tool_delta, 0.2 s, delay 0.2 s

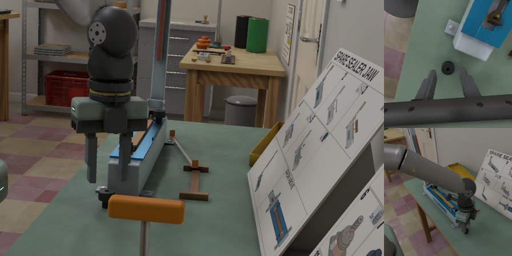R -114 302 911, 1 100 0, 92 0 39, 40. Base. Camera 360, 2 23 97, 100 -7 0

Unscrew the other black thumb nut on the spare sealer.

R521514447500500504491
